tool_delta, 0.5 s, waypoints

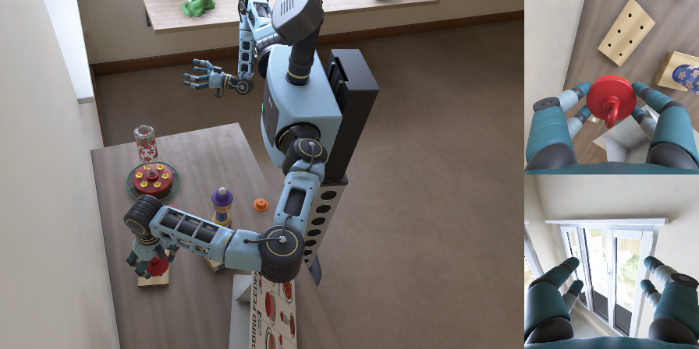R -183 977 1307, -96 0 26, -26 0 -96, 85, tips 18 -51 131, 19 51 131, -19 50 131, -19 -50 131. L -183 952 467, -1 100 0, 71 0 70, 51, tips 19 33 130, 19 -34 131, -19 -35 131, -19 34 131. Base. Camera 1162, 8 77 63, 99 -10 0

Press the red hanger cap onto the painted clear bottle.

R500500500500500500501t500500500i500500500m500500500r500499500 L599559418499500500485t499473492i500541484m500542484r500459484 B500500500
